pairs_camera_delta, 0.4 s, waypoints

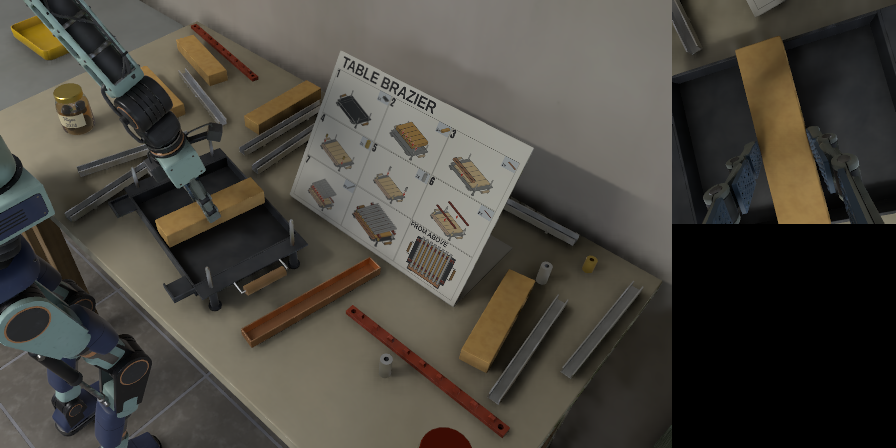R -256 -42 1227, 16 52 84, 58 64 -50, 53. Base. Camera 963, 1 -69 -72

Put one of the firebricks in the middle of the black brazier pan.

position x=+0 y=+6 z=+5 rotation rx=+0.1 ry=+0.1 rz=-0.1 grip=-12 | base forward=+0 left=+0 turn_left=+0.0
